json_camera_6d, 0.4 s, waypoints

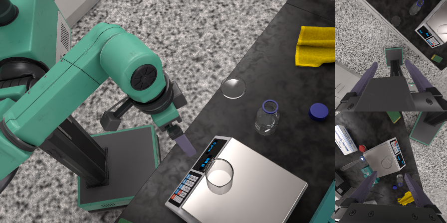R 25 40 637, 33 46 83, -37 -74 56, 80. L -56 -314 775, 15 46 88, 12 87 -47, 80. Camera 1851, -15 -45 -88
{"right": {"position": [0.025, 0.040, 0.637], "rotation": [-0.869, 0.490, 0.072, -0.373, -0.742, 0.558], "gripper": 0.080}, "left": {"position": [-0.056, -0.314, 0.775], "rotation": [0.981, -0.179, -0.072, 0.124, 0.872, -0.473], "gripper": 0.080}}

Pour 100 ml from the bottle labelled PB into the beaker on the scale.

{"right": {"position": [0.086, 0.081, 0.667], "rotation": [-0.535, 0.844, 0.026, -0.645, -0.429, 0.632], "gripper": 0.080}, "left": {"position": [-0.056, -0.314, 0.775], "rotation": [0.981, -0.179, -0.073, 0.124, 0.872, -0.473], "gripper": 0.080}}
